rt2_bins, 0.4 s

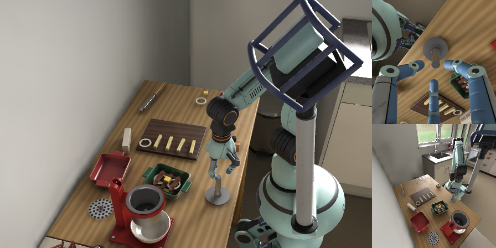R 195 183 132, -1 0 -100, 98 18 -1, 41, tips 0 -28 146, 25 14 146, -25 14 146. Base. Camera 73 1110 1122, 19 -74 -64, -97 -24 -1

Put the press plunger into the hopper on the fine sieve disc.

0 129 131 105 128 128 128 203 128 132 128 125 126 128 130 127 128 128 128 128
